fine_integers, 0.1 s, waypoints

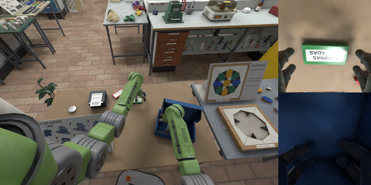R 505 -94 24, 29 -2 -96, 8 100 1, 51, tips 18 -32 147, 18 35 147, -18 33 147, -18 -32 147. L 632 162 38, 13 4 -99, -26 97 0, 118, tips 18 67 147, 18 -67 147, -18 -68 146, -18 68 146. Base. Camera 107 17 805, 60 14 -79, 22 -97 0
50483,-9434,2428,1087,28442,-76,5081,1829,-3221,14668,1842,3460,14724,-1842,3256,14663,-1842,-3248,14666,63155,16218,3818,-3884,29774,335,11839,1822,6721,14667,1842,-6718,14693,-1842,-6766,14618,-1842,6774,14647,0,0,0

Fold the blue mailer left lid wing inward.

49665,-4483,2382,1137,28767,60,5069,1834,-3241,14670,1842,3362,14719,-1842,3290,14668,-1842,-3281,14671,63170,16182,1953,-3873,29727,324,11866,1825,6808,14676,1842,-6783,14603,-1842,-6796,14610,-1842,6751,14607,-64,-40,6
